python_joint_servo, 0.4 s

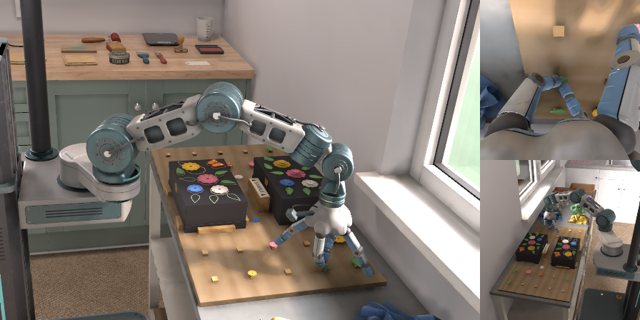R joints 66 -44 56 61 0 63 -69, 600 -344 42, 0 0 -100, 68 73 0, 0, tips 0 -9 158, 117 0 144, 0 11 158, -117 0 145. Torso joints 535. Base. Camera 46 -1431 837, 26 87 -42, 96 -25 7
arm.servo_j([1.153, -0.767, 0.985, 1.056, 0.001, 1.100, -1.206])
arm.gripper.move(0.000)
arm.move_thumb(0.000, -0.009, 0.158)
arm.move_index(0.117, 0.000, 0.144)
arm.move_middle(0.000, 0.011, 0.158)
arm.move_ring(-0.117, 0.000, 0.145)
torso.move(0.535)
base.move(0.000, 0.000, 0.000)

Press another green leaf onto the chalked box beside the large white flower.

arm.servo_j([1.150, -0.765, 0.968, 1.057, 0.001, 1.117, -1.205])
arm.move_thumb(0.000, -0.002, 0.154)
arm.move_index(0.105, 0.000, 0.151)
arm.move_middle(0.000, 0.000, 0.152)
arm.move_ring(-0.105, 0.000, 0.153)
